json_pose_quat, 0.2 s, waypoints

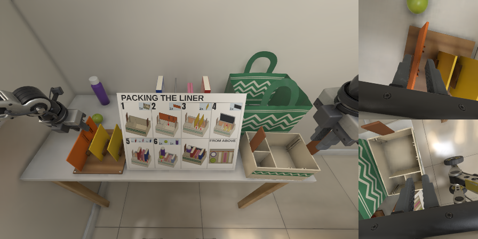R 307 -340 270, -1 -17 -98, -100 5 0, 15. L 461 377 116, 30 0 -95, 0 -100 0, 26. Base. Head 0 50. Camera 117 0 577, 64 0 -77, 0 -100 0
{"right": {"position": [0.307, -0.340, 0.270], "rotation": [0.063, 0.687, -0.722, 0.060], "gripper": 0.015}, "left": {"position": [0.461, 0.377, 0.116], "rotation": [0.001, 0.988, -0.001, 0.153], "gripper": 0.026}, "base": [0.000, 0.000, 0.000], "head": [0.000, 0.872]}

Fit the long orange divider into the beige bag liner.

{"right": {"position": [0.307, -0.341, 0.270]}, "left": {"position": [0.462, 0.377, 0.101], "rotation": [0.001, 0.988, -0.001, 0.154]}}
